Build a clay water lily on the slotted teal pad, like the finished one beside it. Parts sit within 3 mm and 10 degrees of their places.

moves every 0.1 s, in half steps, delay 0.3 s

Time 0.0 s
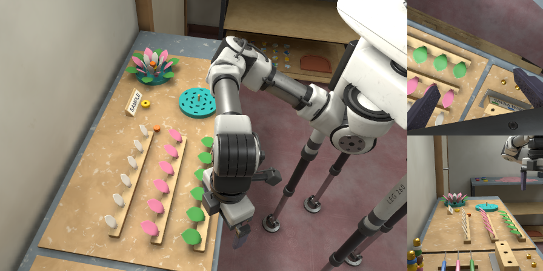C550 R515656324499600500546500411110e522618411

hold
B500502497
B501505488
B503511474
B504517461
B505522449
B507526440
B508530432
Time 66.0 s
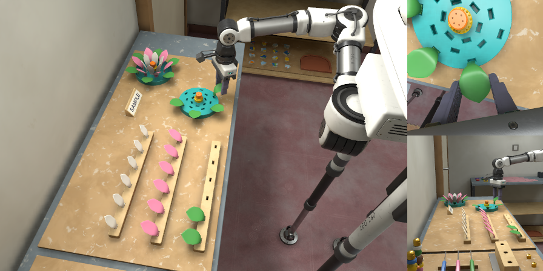C550 R523697471497600499465500594041e614626467

R498512500
R498512500
R498510500
R500510500
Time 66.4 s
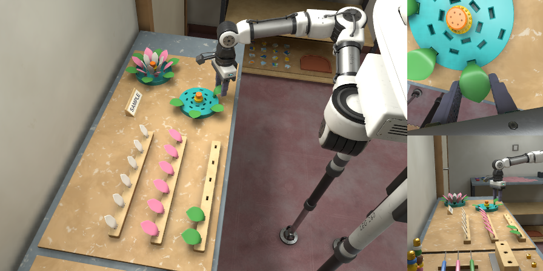C550 R523699471497600499465500594041e613627468

R500508500
hold
hold
hold
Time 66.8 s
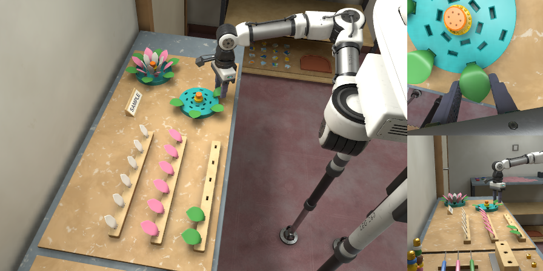C550 R523701471497600499465500594041e613628468

R500500500500500500510
R500500500500500500507
hold
hold
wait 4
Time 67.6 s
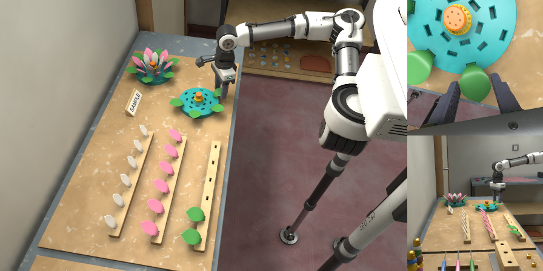C550 R523701471497600499465500594050e613628468

R500490500
R500478500
R500468500e500478494
R498462496500496500500
R494458468500482500500
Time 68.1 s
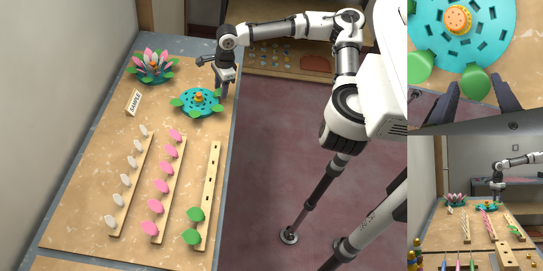C550 R523700471497600499465500594048e613628468

R487458434500466500506
R481470398500448500500e478486500
R476484380498436500500e466492504
R474494370498426500500e452502509
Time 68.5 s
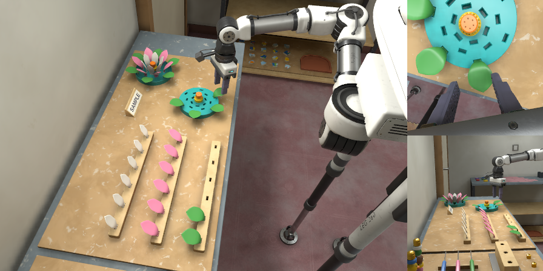C550 R522692467497600499457500590048e613624467

R476498368498420500500e444508511
R476500368498414500500e430512511
R476500370496410500500e416512507
R474502370496408500500e402512501
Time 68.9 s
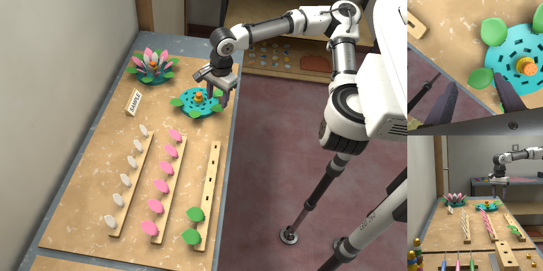C550 R517689443498600498421500562054e606622467

R474502370498406500500e392512496
R476500370498406500500e384514488
R476498370496406500500e378514478
R476500370496408500500e373512466
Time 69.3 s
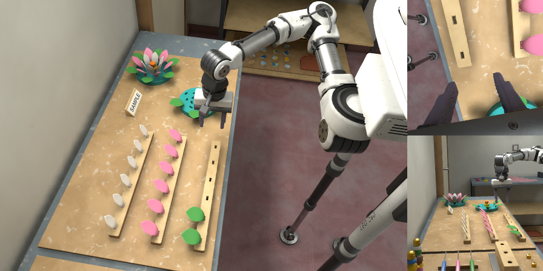C550 R512689416500600496400500502054e589624469

R474500372498412500500
R476500372498416500500
R476500370498420498500
R476504372498426498500e381508416
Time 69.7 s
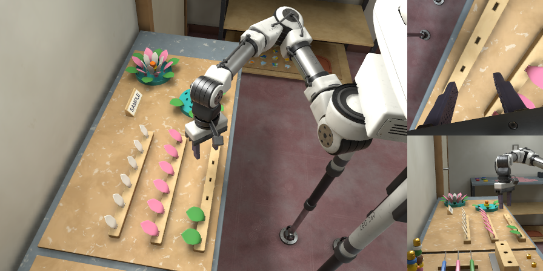C550 R508689389503600496420500440054e564627464

R476510378500436500500e393506410
R479524396498452500500e415512417
R485534418498468500500
R491536454498484500500
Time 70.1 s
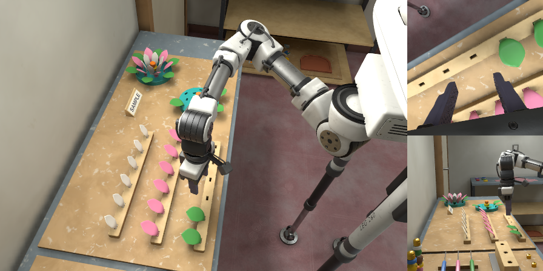C550 R503690363506600498464501407054e538629449

R498526484
R498514500
hold
hold
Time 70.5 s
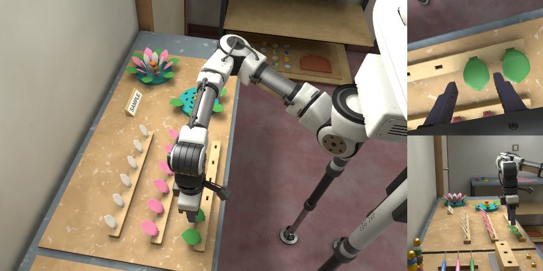C550 R500696348506600499484500401054e524633435

hold
R502510498
R504520496
R504524498
R502520500
